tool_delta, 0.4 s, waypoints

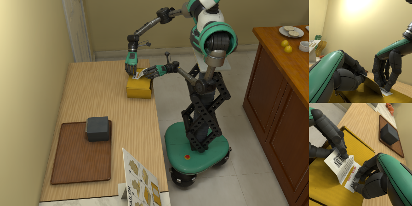R -127 1155 1608, -1 100 0, -7 0 -100, 10, tips 16 34 124, 21 59 125, 4 59 125, -12 60 121, -27 62 109. L -54 1137 1585, -94 32 -12, 13 66 74, 0, tips 15 -47 123, 23 -52 126, 4 -49 124, -13 -47 122, -27 -49 110. Base. Camera 2126, 0 66 75, 100 0 0

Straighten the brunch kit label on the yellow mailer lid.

R492503502500500493501t498500500i500500501m500500500r500500500 L499500503501500500500t507488495i497515494m501501499r500499500l500499500 B500500501
